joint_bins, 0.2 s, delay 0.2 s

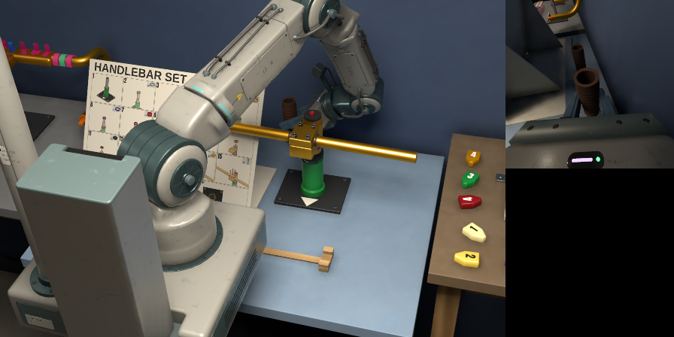R joints 25 65 1 87 60 67 30, 599 -43 874, 13 83 -54, 99 -15 0, 31. Torso joints 606. Base. Camera -732 -462 1860, 73 28 -63, 32 -95 -6

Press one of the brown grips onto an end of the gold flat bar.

124 111 107 135 118 117 131 48 129 128 128 128
